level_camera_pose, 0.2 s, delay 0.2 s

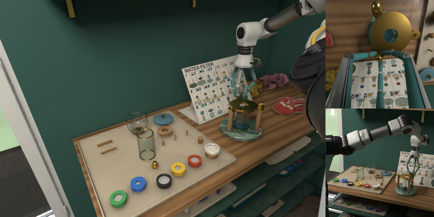R 346 424 888, 0 100 0, -100 0 8, 19, tips 0 -16 198, 13 4 198, -14 12 199. Base. Camera 575, -3 47 88, 100 6 0
R587606472500600500400500508019t500500500i500500500m500500500 B500500500

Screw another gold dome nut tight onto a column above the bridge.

R587606472499600499400499502005t500513496i483502495m511480493
